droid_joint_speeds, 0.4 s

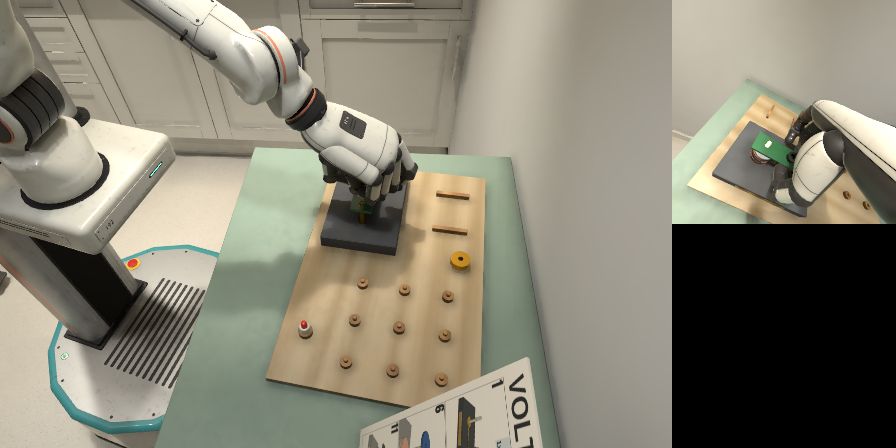R joints -5 13 113 15 21 -22, 659 104 79, -2 12 -99, 99 11 0, 25, tips 23 34 154, 23 99 157, 9 62 104, -14 56 90, -30 55 83. Torso joints 501. Camera 829 -446 670, -25 59 -77, 94 33 -5

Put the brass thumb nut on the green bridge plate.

[0.00, -0.15, -0.13, -0.29, 0.31, 0.15, 0.81, 0.000, 0.000, 0.000, 0.000, 0.000, 0.000, 0.000, 0.000, 0.000, 0.000, 0.002, 0.005, 0.000, 0.001, 0.004, -0.001]
